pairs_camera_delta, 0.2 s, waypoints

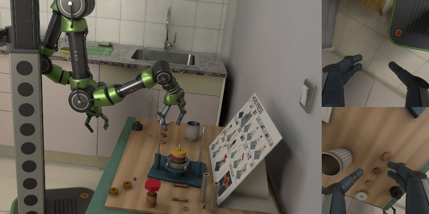R 44 67 1505, -10 93 34, -85 10 -52, 54, tips 0 -36 145, 12 35 147, -12 35 147. L -356 122 2027, 15 89 42, -94 26 -23, 59, tips 0 39 145, 12 -37 146, -12 -37 146. Base. Camera 1500, 9 -93 -35

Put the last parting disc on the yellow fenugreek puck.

R: position x=-9 y=-14 z=+62 rotation rx=+0.4 ry=-2.3 rz=-0.8 grip=+1 thumb thumb_x=+0 thumb_y=+0 thumb_z=+0 index index_x=+0 index_y=+0 index_z=+0 middle middle_x=+0 middle_y=+0 middle_z=+0 | L: position x=+0 y=+0 z=+0 grip=+1 thumb thumb_x=+0 thumb_y=+0 thumb_z=+0 index index_x=+0 index_y=+0 index_z=+0 middle middle_x=+0 middle_y=+0 middle_z=+0 | base forward=+0 left=+0 turn_left=+0.0
